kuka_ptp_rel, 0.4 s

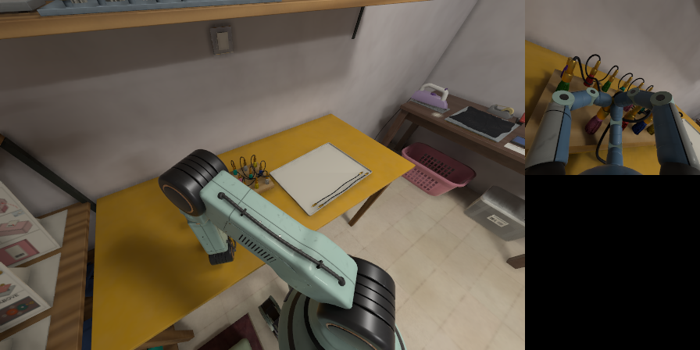R joints -27 56 123 52 -98 91, 505 69 99, 91 -41 1, -41 -91 3, 4, tips 0 -10 132, 9 7 132, -3 8 131. Torso joints 266. Base. Head -34 49. Camera 37 166 713, 55 -37 -75, -56 -83 0

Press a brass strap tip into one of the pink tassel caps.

PTP_REL {A1 -0.03, A2 -0.51, A3 0.37, A4 0.02, A5 0.07, A6 -0.10}
GRIP(26.4)
SET_thumb({thumb_x 0.0, thumb_y -26.2, thumb_z 10.1})
SET_index({index_x 27.0, index_y 15.7, index_z 16.2})
SET_middle({middle_x -28.0, middle_y 16.6, middle_z 15.4})
